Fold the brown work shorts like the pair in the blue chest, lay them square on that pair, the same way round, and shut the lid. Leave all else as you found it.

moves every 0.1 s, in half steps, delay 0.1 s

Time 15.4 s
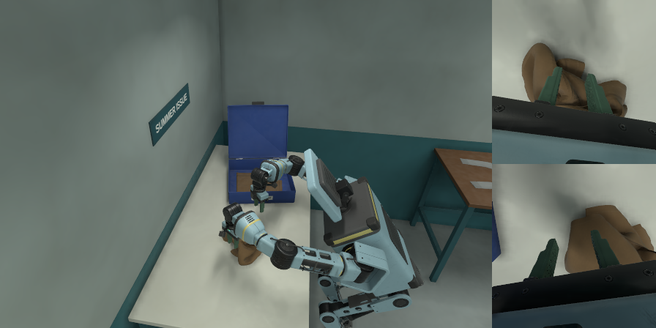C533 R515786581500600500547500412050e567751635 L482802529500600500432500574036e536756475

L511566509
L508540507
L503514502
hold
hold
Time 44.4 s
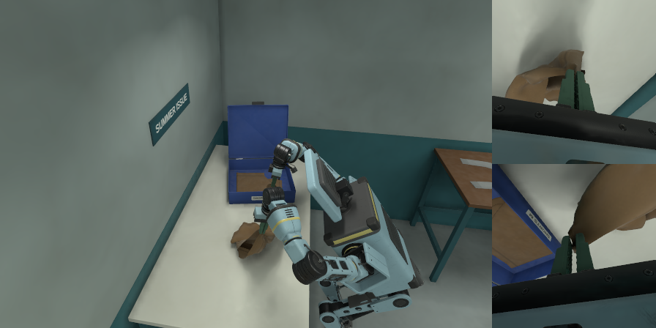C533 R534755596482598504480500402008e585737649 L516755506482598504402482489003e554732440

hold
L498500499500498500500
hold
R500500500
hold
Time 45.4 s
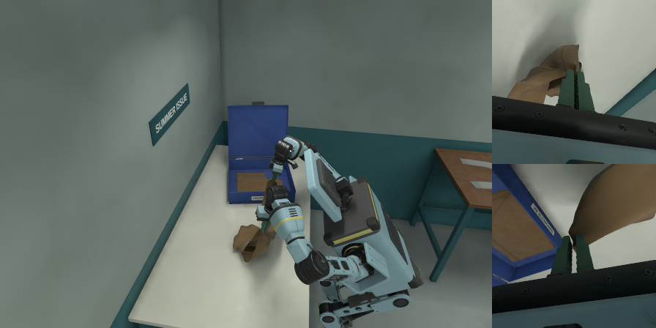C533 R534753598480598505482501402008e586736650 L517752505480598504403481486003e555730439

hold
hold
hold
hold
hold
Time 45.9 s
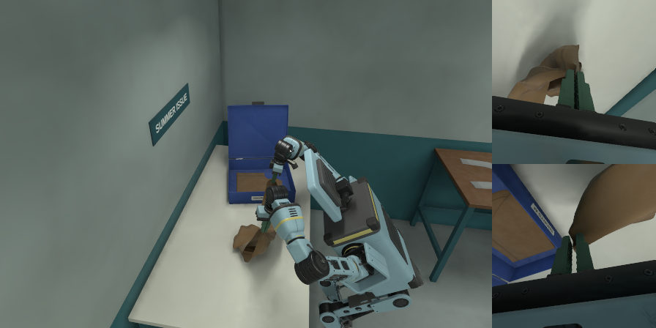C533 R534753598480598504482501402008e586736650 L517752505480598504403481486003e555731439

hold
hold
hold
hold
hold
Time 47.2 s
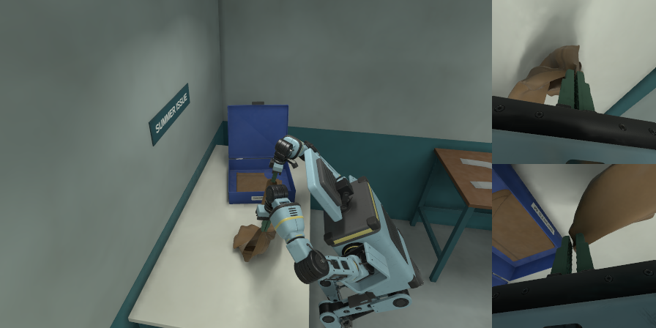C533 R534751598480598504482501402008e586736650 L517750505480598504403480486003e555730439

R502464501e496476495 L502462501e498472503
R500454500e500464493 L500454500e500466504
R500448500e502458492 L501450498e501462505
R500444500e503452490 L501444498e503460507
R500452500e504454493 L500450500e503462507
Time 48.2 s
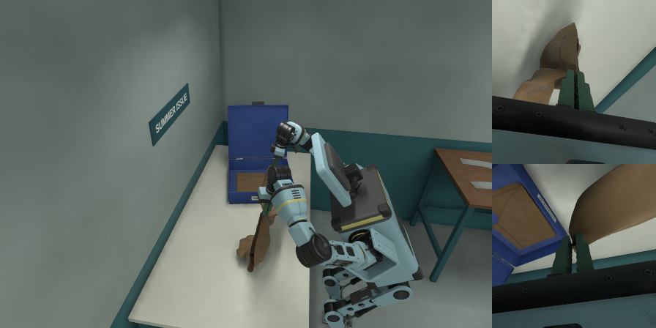C533 R535727598479598504482500402008e586717647 L518726505479598504403480486003e555712442

R500456500501500503500e505458496 L500456500499500502500e504460505
R502458501e505460496 L502458501e504462505
R503462499e504462498 L502462501e503464502
R501458498e505460496 L501458498e504460500
R500454500e506456494 L501454498e506456501
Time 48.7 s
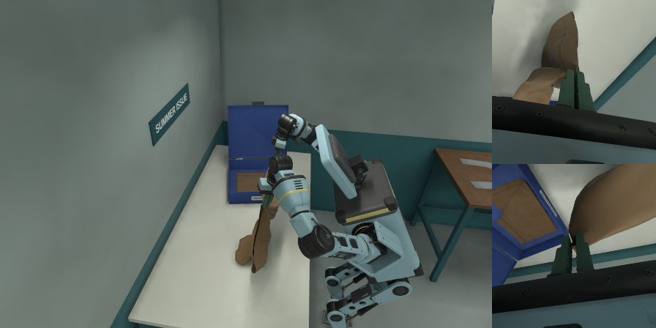C533 R535716598478598504482500402008e587707646 L518715505478598504403479486003e556702443

R502454501e506456494 L502454501e506456501
R502456501e508456495 L502456501e506456501
R502452501e507454492 L500450500e508454502
R501454498e507456492 L501452498e511454502
R501454498e509456494 L501454498501500503500e512454500
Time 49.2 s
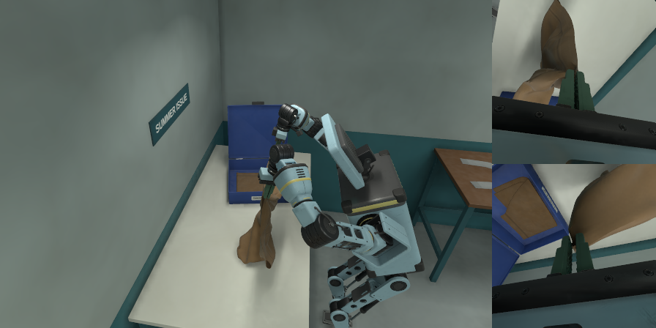C533 R535703598478598504482500402008e589695644 L518703505478598504403479486003e558690444

R502456501e510456495 L503456499e512454500
R502454501e513454494 L503454499e514452504
R500458500e512456491 L502458501e516454505
R500462500e512460491 L500462500e515458507
R500464500e513462489 L498464499e515460507
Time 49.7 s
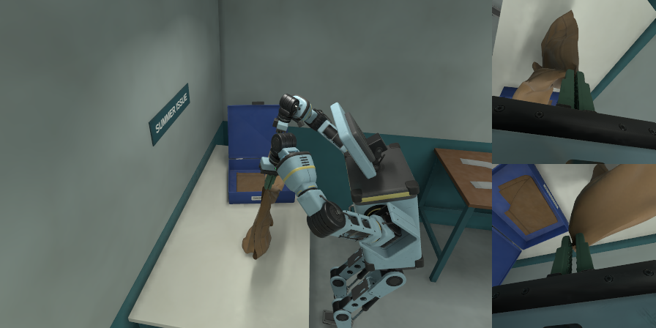C533 R535692598478598504482500402008e592683642 L519691505478597504403478486003e562678444

R500468500e516464489 L497468501e518462509
R497478501e519466488 L497478501501500498500e520464510
R495488501500500500500e514478488 L496488500499500497500e515476509
R493502500499500497500 L493502500
R493510500 L493510500499498497500
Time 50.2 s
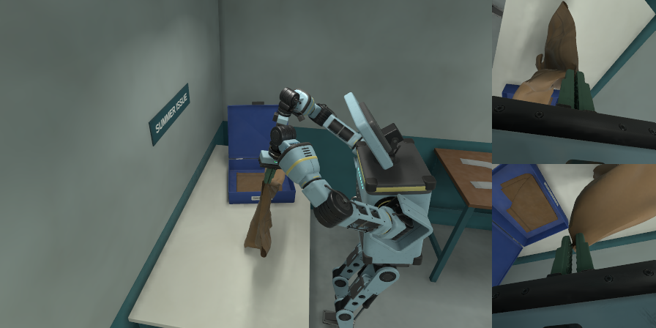C533 R535686598479598504482500402008e596674639 L518685505479598504403480486003e566668446

hold
hold
hold
L504494500
hold
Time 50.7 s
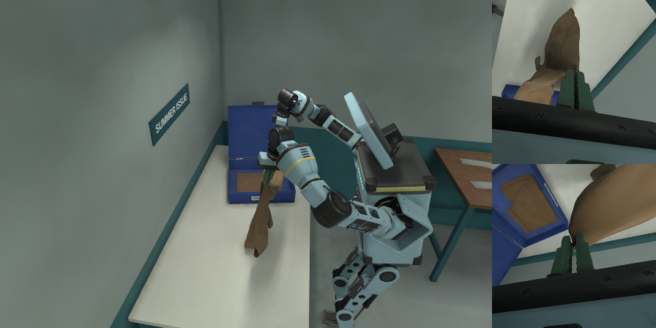C533 R534687598479598504482500402008e595675639 L517686505480598504403481486003e566669447

hold
hold
hold
hold
hold
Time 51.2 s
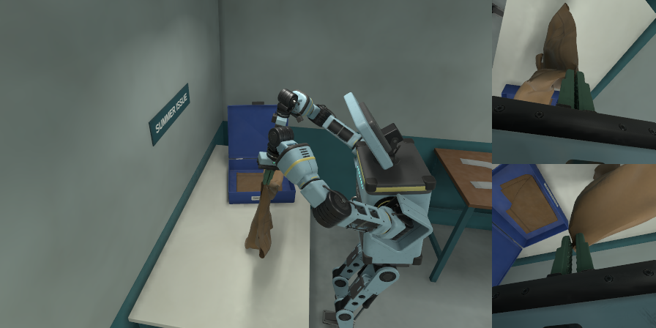C533 R534687598479598504482500402008e595675639 L517686505480598504403481486003e566669447

hold
hold
hold
hold
hold
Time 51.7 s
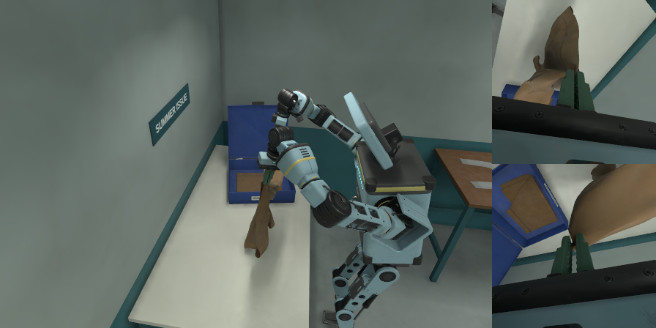C533 R534687598479598504482500402008e595675639 L517686505480598504403481486003e566669447

hold
hold
hold
hold
hold
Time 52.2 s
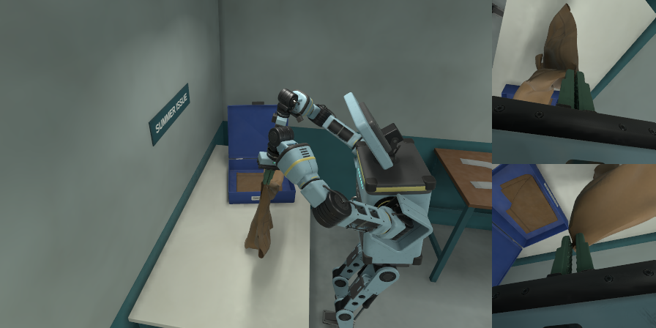C533 R534687598479598504482500402008e595674639 L517686505480598504403481486003e566669447

hold
hold
hold
hold
hold
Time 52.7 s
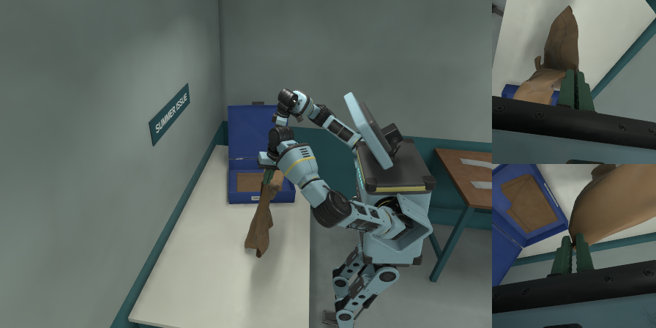C533 R534687598479598504482500402008e595674639 L517686505480598504403481486003e566669447

hold
hold
hold
hold
hold
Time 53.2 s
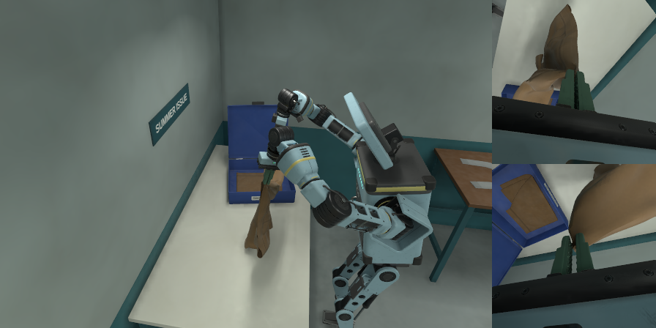C533 R534687598479598504482500402008e595674639 L517686505480598504403481486003e566669447

hold
hold
hold
hold
hold
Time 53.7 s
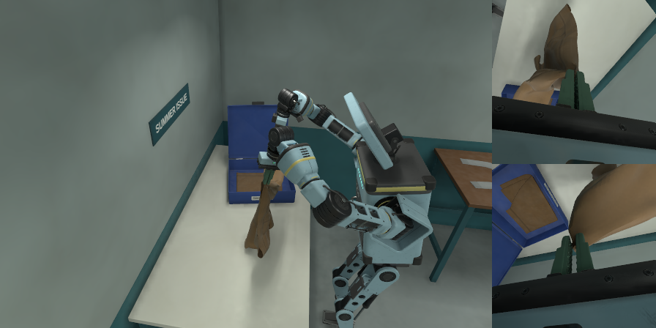C533 R534687598479598504482500402008e595674639 L517686505480598504403481486003e566669447

hold
hold
hold
R491490506501500505500e506488501 L489490498500500507500e507490497
R480482514503500511500e515476502 L478480498502498513500e514478497
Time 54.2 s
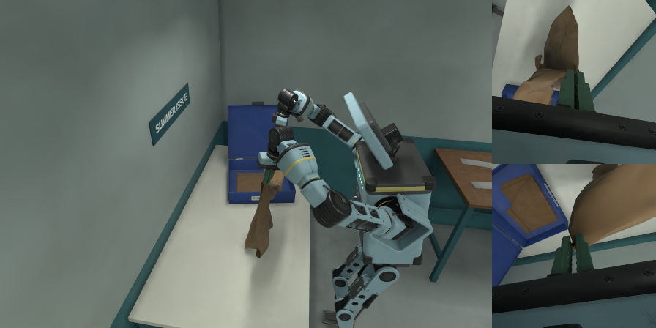C533 R534686598479598504482500402008e595674639 L517686505479598504403480486003e566669447

R476476516503500514500e518472501 L474476496505498515500e516474496
R477476514502500515500e520472503 L475474499505498515500e519474495
R476478516502500515500e520472503 L473478498504498516500
R475478515502500515500e518476501 L472478497502498515500
R475478515502500515500e512482500 L472478497503498514500
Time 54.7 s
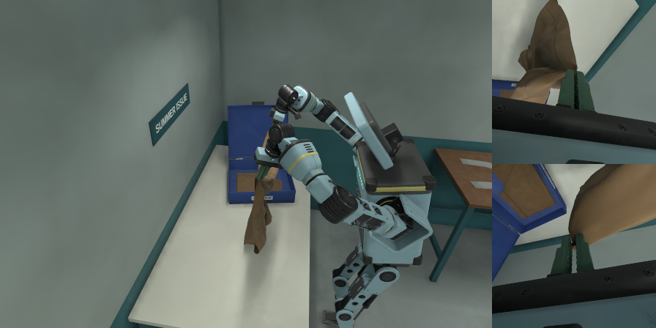C533 R527681603467594506482500402008e600668639 L510680505466594507407468483003e569664446

R477478514502500515500e506490501 L473476498505496515500
R476478516503500514500 L474478496504496516500
R477474514502500515500 L474476496504498516500
R477474514502500515500 L476476497502498515500
R477478514502500515500 L473476498503498514500
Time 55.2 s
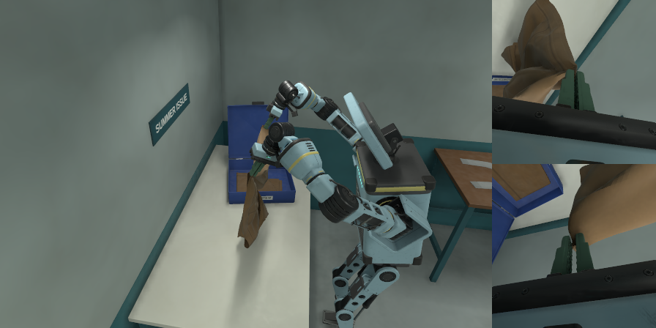C533 R521674606454589508482500402008e601665639 L502674504454588509412456480003e570663446

R476478516503500514500 L473476498503498514500
R476478516503500514500 L473476498504498516500
R477476514502500515500 L473476498504498516500
R477476514502502515500 L474476496503496514500
R476476516502502515500 L474476496503496514500
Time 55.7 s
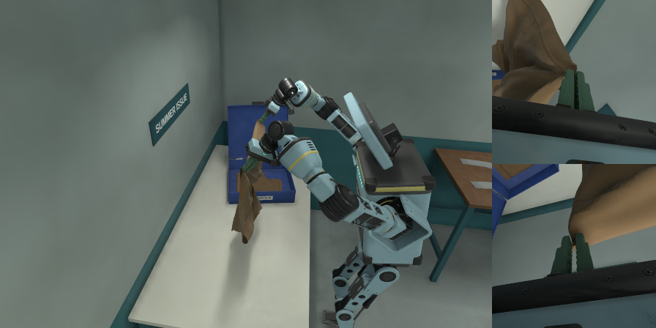C533 R515668610443582510483500402008e602664639 L495668503443581511419446476003e570662447

R479478515503500514500 L476478497502498515500
R487486511504500509500 L485486498
hold
R501498503
hold
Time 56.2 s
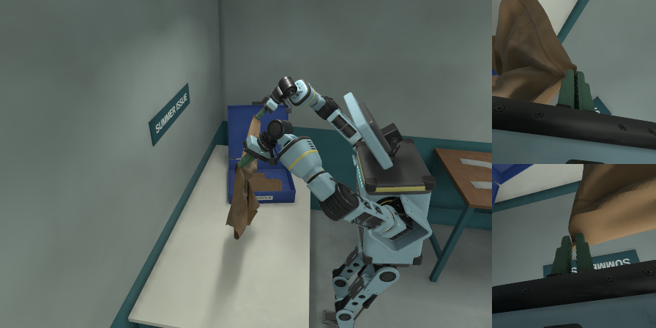C533 R511665612437577511483500402009e602664639 L491665503437576512424441475003e570662447

hold
hold
hold
hold
hold
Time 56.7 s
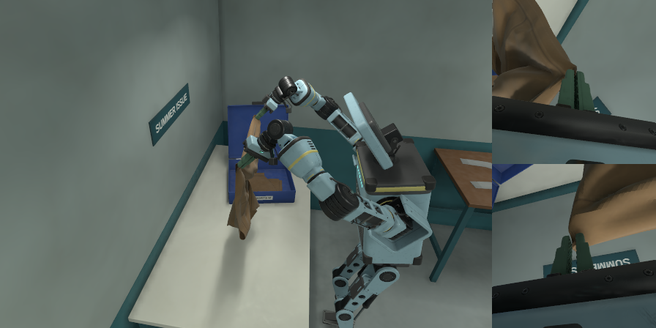C533 R511665612437576511483500402009e602664639 L491664503437576512424441475003e570662447

hold
hold
hold
hold
hold
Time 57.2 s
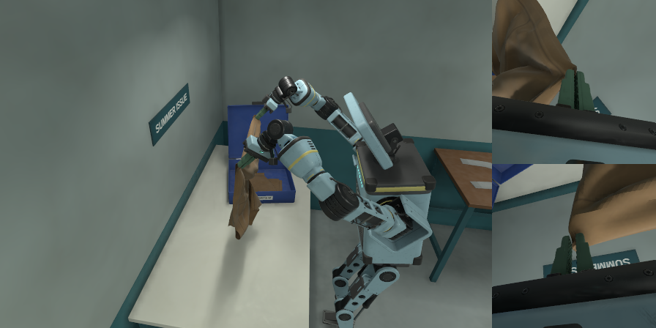C533 R511665612437576511483500402009e602664639 L491664503437576512424441475003e570662447

hold
hold
hold
hold
hold
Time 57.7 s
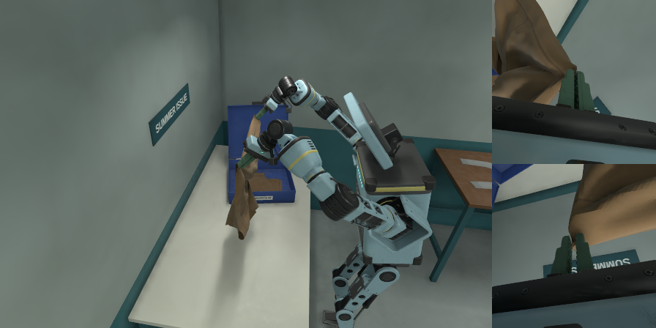C533 R511665612437576511483500402009e602664639 L491664503437576512424441475003e570662447

hold
hold
hold
hold
hold
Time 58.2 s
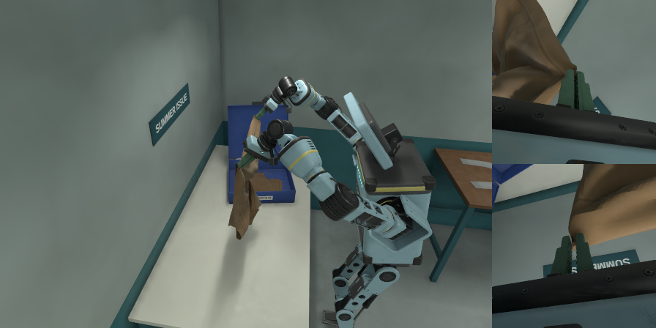C533 R511665612437576511483500402009e602664639 L491664503437576512424441475003e570662447

hold
hold
hold
hold
hold
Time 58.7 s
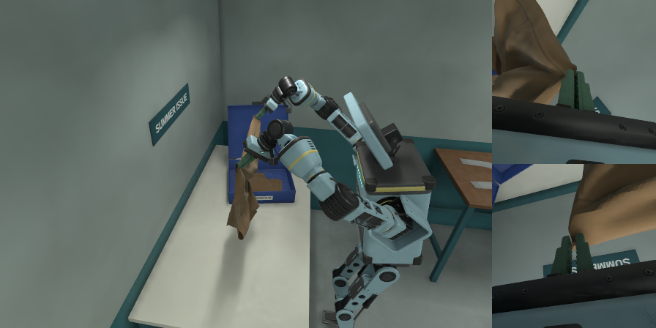C533 R511665612437576511483500402009e602664639 L491664503437576512424441475003e570662447

hold
hold
hold
hold
hold
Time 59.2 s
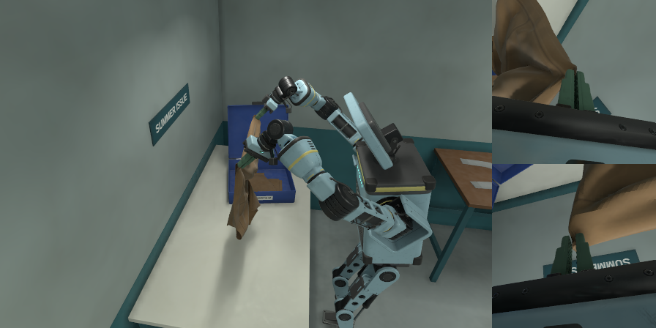C533 R511665612437576511483500402009e602664639 L491664503437576512424441475003e570662447

hold
hold
hold
hold
hold
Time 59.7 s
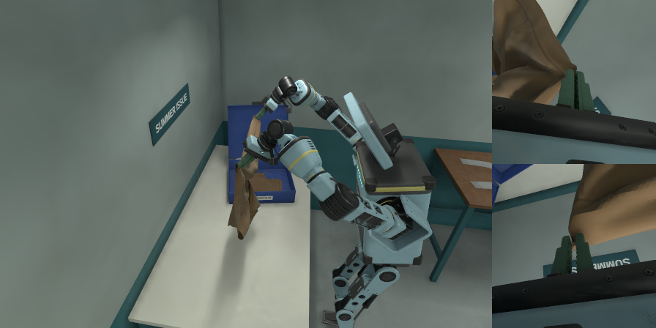C533 R511665612437576511483500402009e602664639 L491664503437576512424441475003e570662447

hold
hold
hold
hold
hold
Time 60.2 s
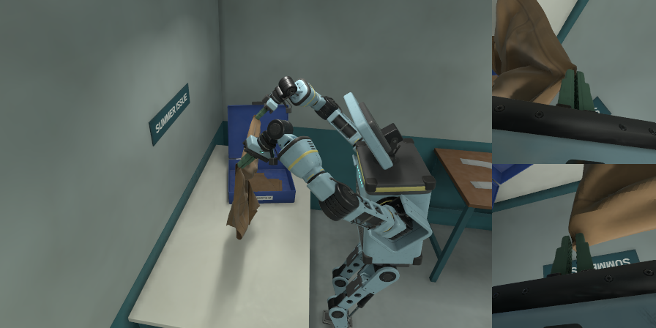C533 R511665612437576511483500402009e602664639 L491664503437576512424441475003e570662447

hold
hold
B502500500
B510502500
L498502496500498500500 B522505500
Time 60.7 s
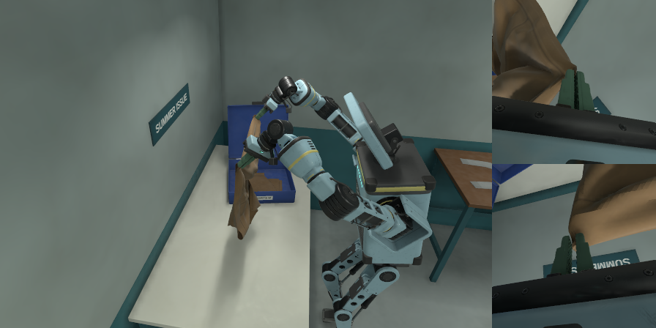C533 R511665612436576511483500402009e602664639 L491664503436576512424440475003e570662447

B536509500
B547511499
B556513499
B560514499
B561514500
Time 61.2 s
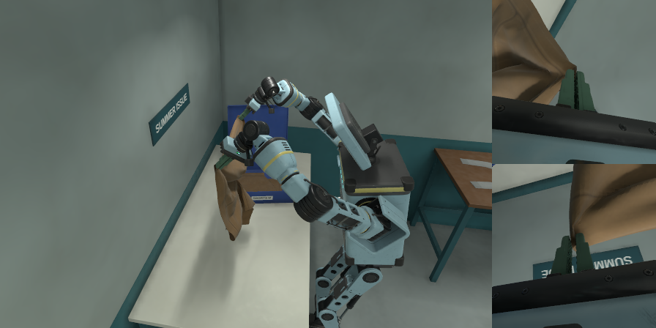C533 R487665611437576512483500402009e582664638 L467665502437576512424441474003e549662446

B559513500
B554512500
B547511499
B536508499
B523505500
